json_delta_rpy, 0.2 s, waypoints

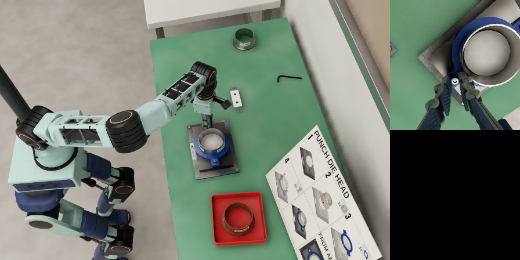R 548 125 68, 0 0 -100, -32 -95 0, 16. Base. Camera 561 -768 1446, -4 53 -85, 100 -5 -8

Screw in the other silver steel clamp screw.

{"arm": {"position": {"x": -0.5, "y": -0.2, "z": -0.2}, "rotation": {"roll": 0.0, "pitch": 0.0, "yaw": -4.2}, "grip": 0.05}, "base": {"forward": 0.2, "left": 0.5, "turn_left": 0.0}}
